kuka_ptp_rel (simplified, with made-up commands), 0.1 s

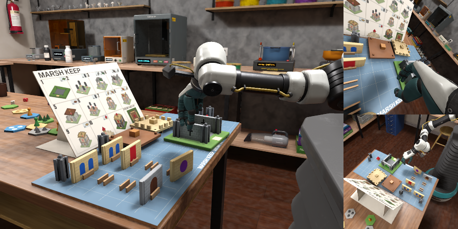R joints -8 49 113 12 -84 74, 394 -495 119, 2 -1 -100, 55 -84 2, 24, tips 15 27 124, 23 66 125, 7 67 125, -10 40 66, -21 39 59. Torso joints 347. Base. Camera 224 235 357, 28 -92 -27, -96 -29 0

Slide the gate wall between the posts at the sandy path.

PTP_REL {A1 0.48, A2 -3.17, A3 1.75, A4 -1.55, A5 0.02, A6 -4.74}
